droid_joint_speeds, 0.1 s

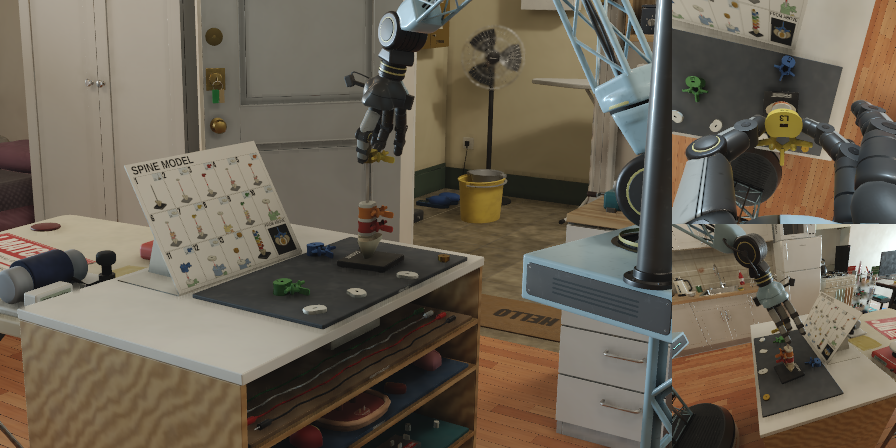R joints -19 22 -20 101 17 44 56, 765 57 275, 27 9 -96, 40 -92 3, 41, tips 0 -34 176, 30 95 176, 0 31 178, -30 95 176. Torso joints 477. Base. Camera -864 1511 638, 75 -62 -24, -64 -77 0

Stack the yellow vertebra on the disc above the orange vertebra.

[0.01, 0.03, 0.01, 0.00, 0.01, -0.02, -0.01, 0.83, 0.000, 0.000, 0.000, 0.000, 0.000, 0.000, 0.000, 0.000, 0.000, 0.000, 0.000, 0.000, 0.000, 0.000, 0.000, 0.00]
